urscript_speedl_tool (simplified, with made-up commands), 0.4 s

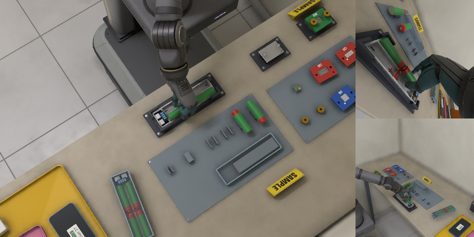R 8 1202 366, -23 95 -21, 55 -5 -83, 15, tips 13 20 104, 13 58 105, 6 37 56. Base. Camera 1230, 0 96 28, 100 0 0

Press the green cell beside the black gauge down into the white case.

speedl(in_tool([-0.009, 0.008, -0.026, -0.03, 0.02, -0.01]), a=5)
rq_move(204)
set_thumb([0.000, 0.000, 0.000])
set_index([0.000, 0.000, 0.000])
set_middle([0.000, -0.001, 0.009])
set_base([0.000, 0.000, 0.000])
